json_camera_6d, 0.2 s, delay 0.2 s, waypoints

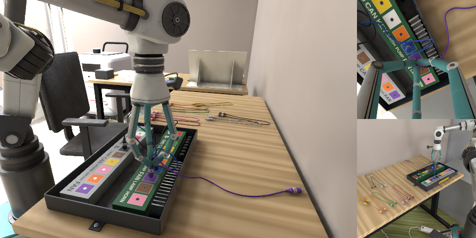R -62 96 488, -2 93 36, 28 35 -89, 1, tips 0 -7 199, 6 4 199, -6 4 198. Base. Camera 346, 2 -93 -36
{"arm": {"position": [-0.062, 0.096, 0.488], "rotation": [0.960, -0.081, 0.268, 0.279, 0.351, -0.894], "gripper": 0.001, "thumb": [0.000, -0.007, 0.199], "index": [0.006, 0.004, 0.199], "middle": [-0.006, 0.004, 0.198]}, "base": [0.000, 0.000, 0.000]}

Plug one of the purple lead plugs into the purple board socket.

{"arm": {"position": [-0.066, 0.103, 0.491], "rotation": [0.961, -0.085, 0.262, 0.275, 0.341, -0.899], "gripper": 0.000, "thumb": [0.000, -0.003, 0.197], "index": [0.001, 0.001, 0.197], "middle": [-0.001, 0.001, 0.197]}, "base": [0.000, 0.000, 0.000]}
